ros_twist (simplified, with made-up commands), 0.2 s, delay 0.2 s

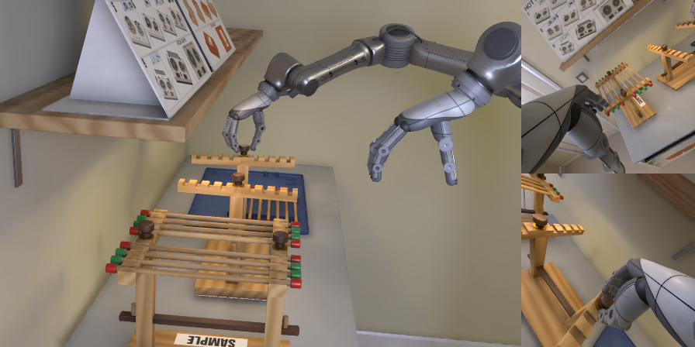R 838 -198 308, -1 -1 -100, 93 36 -1, 30, tips 15 27 134, 25 74 136, 6 74 135, -11 68 131. L 519 431 461, 0 0 -100, -100 0 0, 104, tips 9 10 133, 25 -112 135, 6 -113 135, -11 -113 131. Base. Camera 734 1394 755, 3 -95 -31, -100 -6 6

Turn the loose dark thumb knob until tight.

right_twist: {linear: {x: 0.003, y: -0.003, z: -0.002}, angular: {x: 0.02, y: 0.01, z: 1.12}}
right_gripper: {position: 0.032}
right_thumb: {thumb_x: -0.001, thumb_y: -0.006, thumb_z: 0.000}
right_index: {index_x: 0.000, index_y: 0.000, index_z: 0.000}
right_middle: {middle_x: 0.000, middle_y: 0.000, middle_z: 0.000}
right_ring: {ring_x: 0.000, ring_y: 0.008, ring_z: 0.000}
left_twist: {linear: {x: 0.001, y: -0.002, z: 0.001}, angular: {x: 0.00, y: 0.00, z: 0.00}}
left_gripper: {position: 0.104}
left_thumb: {thumb_x: 0.000, thumb_y: 0.000, thumb_z: 0.000}
left_index: {index_x: 0.000, index_y: 0.000, index_z: 0.000}
left_middle: {middle_x: 0.000, middle_y: 0.000, middle_z: 0.000}
left_ring: {ring_x: 0.000, ring_y: 0.000, ring_z: 0.000}
cmd_vel: {linear: {x: 0.000, y: 0.000}, angular: {z: 0.00}}
